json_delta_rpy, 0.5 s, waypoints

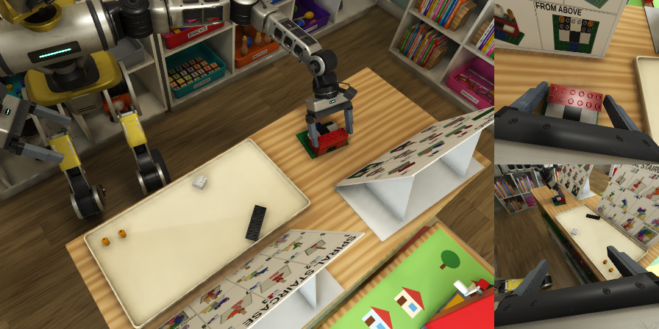R 363 -43 238, 31 76 -57, 95 -25 19, 110. L 501 613 59, 57 0 -82, -1 -100 0, 105. Camera 973 78 902, -48 27 -83, 44 90 4

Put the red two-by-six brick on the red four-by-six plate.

{"right": {"position": {"x": -0.1, "y": -0.1, "z": 0.0}}, "left": {"position": {"x": -0.6, "y": -0.6, "z": 16.3}, "rotation": {"roll": 0.0, "pitch": -0.1, "yaw": 0.5}, "grip": 0.59}}
